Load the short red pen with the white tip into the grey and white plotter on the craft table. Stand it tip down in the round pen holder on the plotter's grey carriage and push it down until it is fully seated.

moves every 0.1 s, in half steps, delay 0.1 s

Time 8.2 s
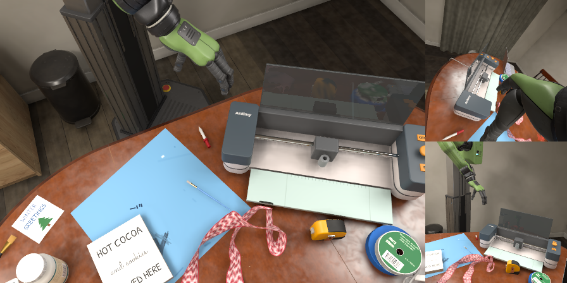C561 R492633365500600500593500464096t515488623i521606624m504606625r487607622e432528343

hold
Rm500498500
Ri498500500m500481499r500489501
Ri496500500m500456485r500458494
Ri495500500m502444462r502436467
Rm502458456r503448447
Ri498500500m502481468r502476456
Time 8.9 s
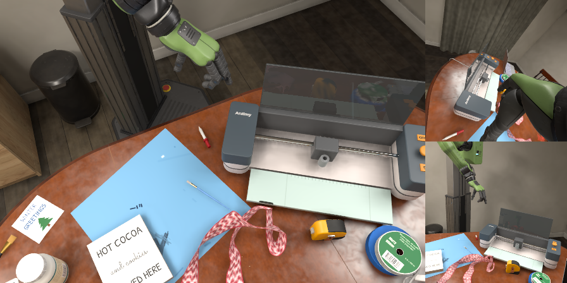C561 R492633365500600500593500464076t515488623i517605624m505553600r488551604e432528343

Rr501496478
Rm500499493r500499493
Rm500500495r500500495
R500504500r500501496
R500516500e500516500
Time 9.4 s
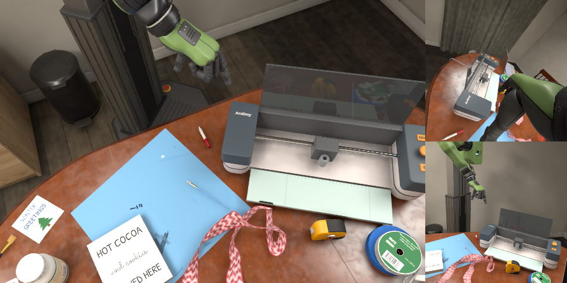C561 R492633365500600500593500464072t515488623i516605624m506544575r490539567e432528343

R500532500e500532500
R501546501e506540500
R501556501e513542501
R501556501e511542500
R503550503e506542500
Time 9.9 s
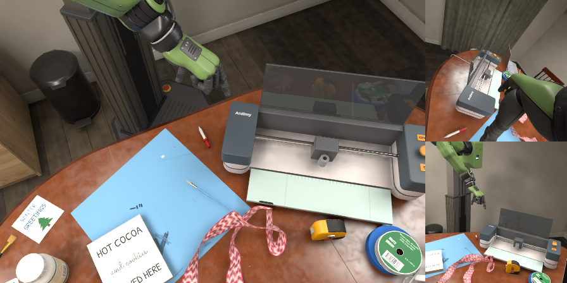C561 R491642365499600501593501464072t515488623i516605624m506544574r490540566e433536343

R503546503e500542500
R501546501e500544500
R501548501e500544500
R501544501e497544500
R503532503e490542499
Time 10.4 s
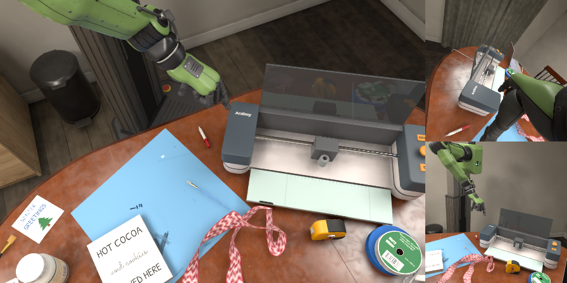C561 R491656365499600501593501464072t515488623i516605624m506544574r490540566e433549343

R501514501e493522499
Re497506500
hold
hold
hold
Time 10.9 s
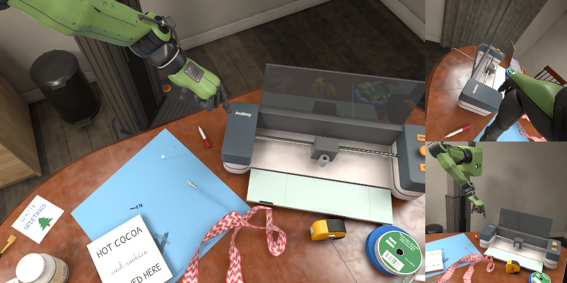C561 R492659365500600500593500464072t515488623i516605624m506544574r490540566e432554343

R496504487494494500500t500507501i499493501
R488510475489486497500t500512501i499489501
R481518459480480498500t500513501i500488501
R472528448473474496500t500511498i500487493
R468540450467468496500t500511492i500487487
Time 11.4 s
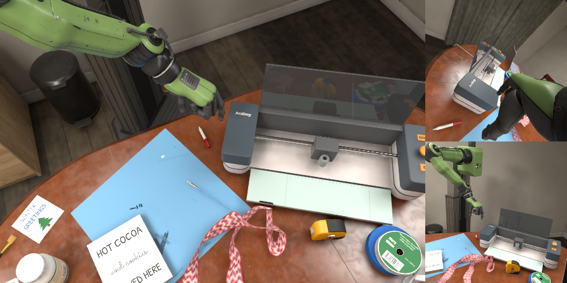C561 R489662358502599489597495475053t515500624i515593625m506544574r490540566e421561343

R467550457465466496500t501514483i501487483
R470558471460466498500i501490489
R476566485458466498500t501510490i502490495
R484572502459468499500t500510496i501490499
R493576516459470499500t501510499i501494500
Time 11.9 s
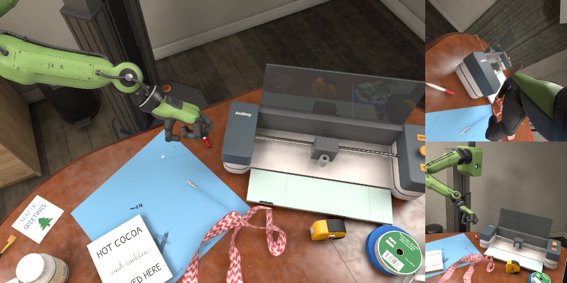C561 R482675348512591461599489506028t517516608i516575608m506544574r490540566e389595358

R506580534458470501500t501509499i501495500
R521582548459472499500t500499499i501497499
R534580557460474498500t500504498i502491496m500500498r500500498
R541574559465478499500t500499500i500499500m501500500r501500500
R536560546473486499500t500502500m500500501r500500501
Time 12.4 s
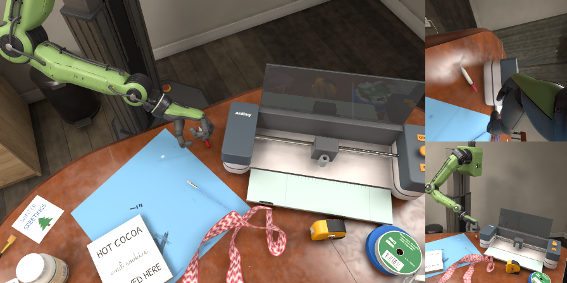C561 R487698358528568433593497536012t517527606i519563606m506543573r490540565e385633394

R526540528486492497500t500501500i499499501m500500501r500500501
R510520513494496497500t500508497i501491496m500500497r500500498
R499506504t500501500i499501500m500501500r499500500
Rt500499501i499504501m500500501r500500501
Rr500500501
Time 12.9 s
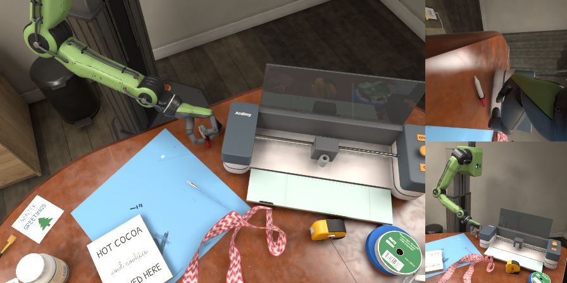C561 R492705363533561428591499541007t517531605i518562606m506544573r490540565e393643408

hold
hold
R499520501499500501500
R500538503499502501500
R501538504
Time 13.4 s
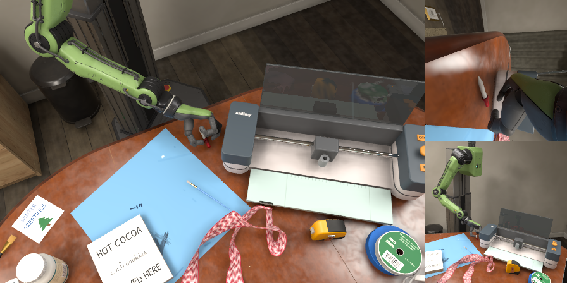C561 R492706363533560427591500541011t517528606i517566608m506543574r490540566e393643409

R501528501t500504500i500496500
R499516501t500505500
Ri500495500
R500500500i500495500
Ri500495500
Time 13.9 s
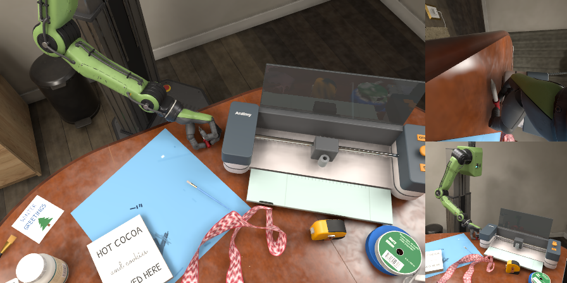C561 R492713364532560427592500540005t517533606i518562608m506543574r490540566e396645411

Rt500501500i500495500
Rt500502500i500495500
Rt500503500i500495500
Rt500500499i500499499
R500498500t501502498i501497497m500500498r500500499
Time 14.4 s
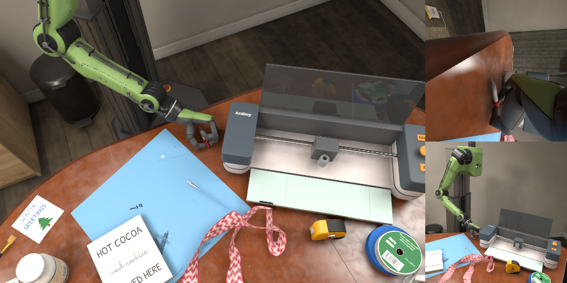C561 R492713363532560427592500540000t517534607i518556609m506543574r490540566e396645411

R500488500t501503498m500500497r500500497
R499478499i501496498m500500497
R483476483499498501500m500500497r500500497
R464482465497494503500t500503499m500500497r500500497
R449490443496494501500m500500497
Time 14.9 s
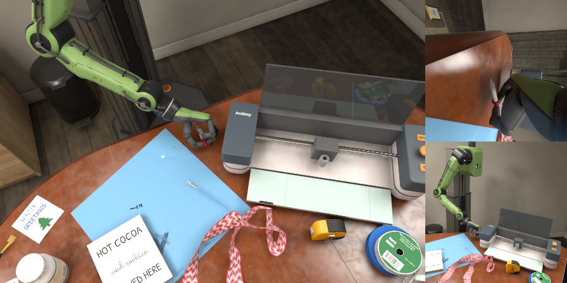C561 R489709361532560427591501541000t518535606i519556608m506543570r490540562e393643409

R441498429496494501500m500500497r500500497
R439500422497492500500
R438502423500492497500m500500497r500501498
R442508439503496497500
R453518457
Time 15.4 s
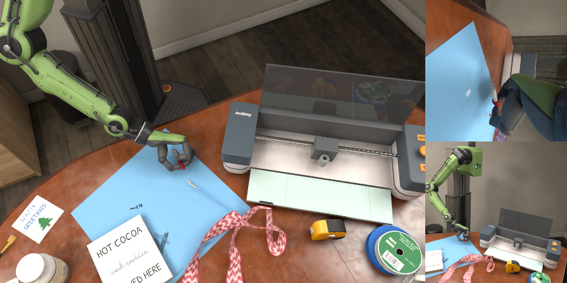C561 R473708342538559429588501548000t518535606i519556608m506544566r490541559e385631391

R474524478499504499500m500501499r500501499
R494524494499506499500i500497499
R504514501t500501500i500499500m500501500
R501506501t500499500i500501500m500499501r500499501
Rt500497500i500502499
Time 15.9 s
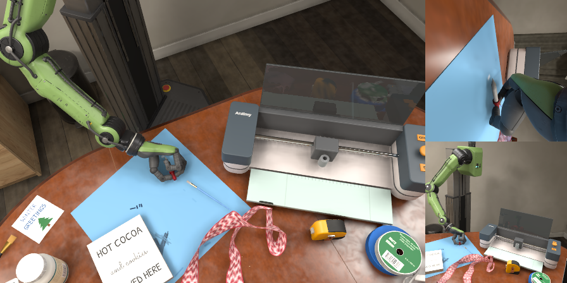C561 R468713338537559428589500546001t518535606i519556608m506544565r490542558e387631390

Rt500496500i500503500
Rt500495500i500504500
Rt500496500i499508500m500500504r500500503
Rt500498500i499508500m500500506r500499505
Rm500500506r500499506
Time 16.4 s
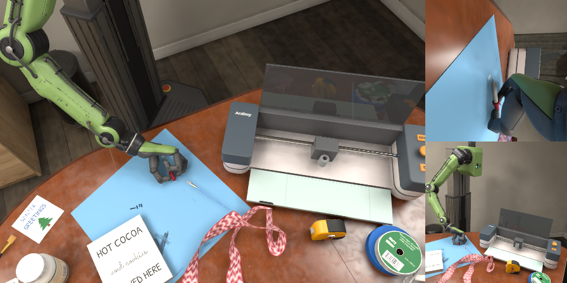C561 R468713338537559428589500546009t517528606i518563608m506543568r490541560e387632390

R500496500i499501500m500500505
R499478501503498503500
R500462494509500506500i500499500r500500501
R511460463513514510500
R521466426516534510500
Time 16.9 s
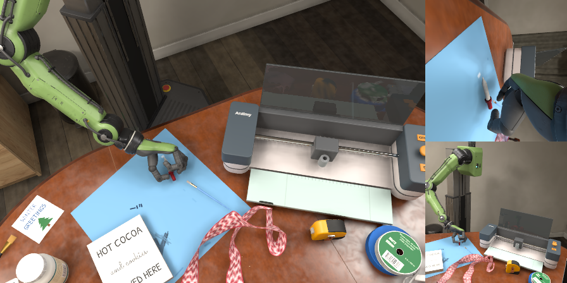C561 R468708337534563430589501545011t518528606i517566608m506543574r490540565e384628386

R518482398519558510500
R507500390520576508500
R494508403523584502500
R489508422524588498500
R489506439523588494500
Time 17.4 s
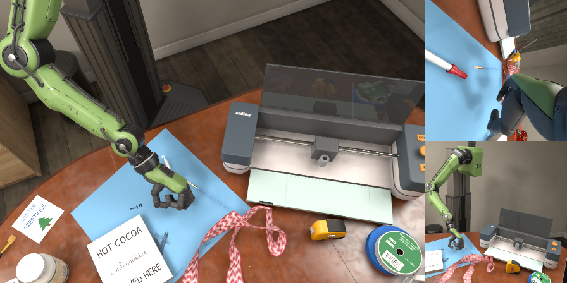C561 R468706311488578438599503484011t517528606i518565608m506543574r490540566e395628377

R491504455521586490500
R491502472520586488500
R491500486518588487500
R492498500517586486500
R493496513513586487500
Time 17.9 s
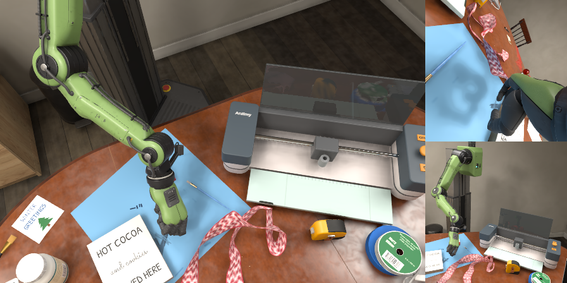C561 R464707304461590479556505417011t518528606i518565608m506543574r490540566e412634375

R495496523513588490500
R498498534510588493500
R501496545507588496500
R502494555506588500500
R505490566503590506500
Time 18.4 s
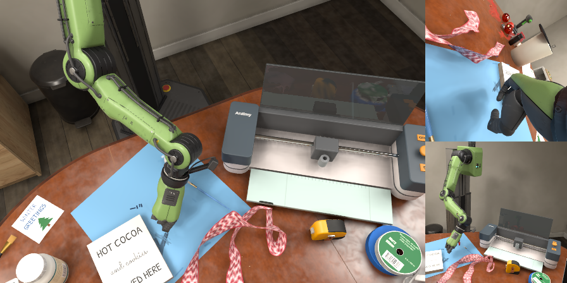C561 R464707313467593515486511402011t517528606i518565608m506543574r490540566e427636375

R507488573502588510500
R507488579502582518500
R504492579503572523500
R500500566503552523500
R495508548505532518500
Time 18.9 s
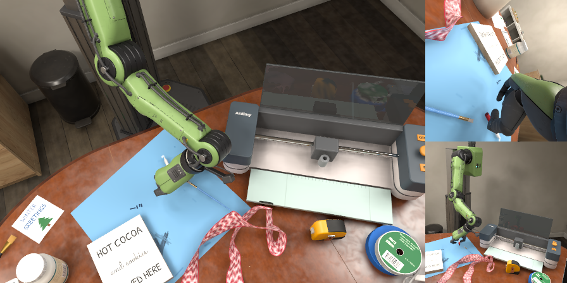C561 R466705336478589539417504445011t517528606i518565608m506543574r490540566e444637378

R493506527504516510500
hold
hold
hold
R497510506503504503500
R495518511506508506500
